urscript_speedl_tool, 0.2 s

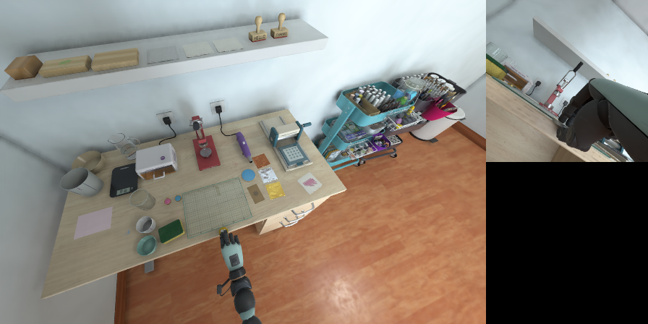R -83 768 112, -27 54 80, -17 -84 52, 7, tips 15 32 124, 21 53 126, 5 54 125, -11 40 65, -27 37 58. Base. Head -17 57. Camera 1508, 0 84 54, 100 0 0

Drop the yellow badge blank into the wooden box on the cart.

speedl(in_tool([0.001, 0.026, -0.022, 0.00, 0.00, 0.00]), a=5)
rq_move(255)
set_thumb([0.000, 0.000, 0.000])
set_index([0.000, 0.000, 0.000])
set_middle([0.000, 0.000, 0.000])
set_ring([0.000, 0.000, -0.008])
set_little([0.000, 0.000, 0.000])
set_base([0.000, 0.000, 0.00])
set_head([0.00, 0.00])
